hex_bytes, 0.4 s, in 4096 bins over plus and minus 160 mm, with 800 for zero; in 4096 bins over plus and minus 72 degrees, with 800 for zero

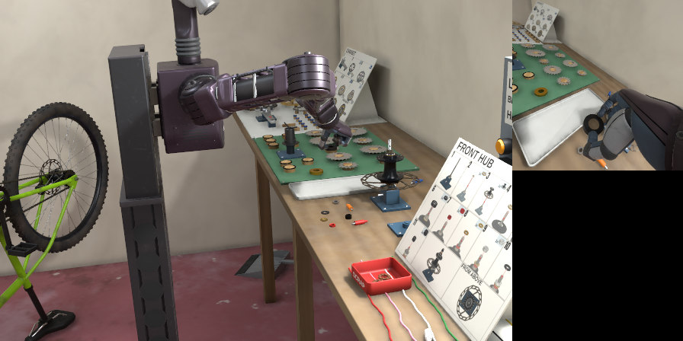R 178 508 1756, -19 93 32, 86 0 51, 17, tips 14 18 91, 14 58 92, 5 38 54, -8 34 49, -18 34 44. Base. Camera 673, -2 30 95, 100 6 0

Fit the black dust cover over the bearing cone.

5A9BC2552800800800FAB8008008008008008008008008007F480B7F57FD80C7F5800800800
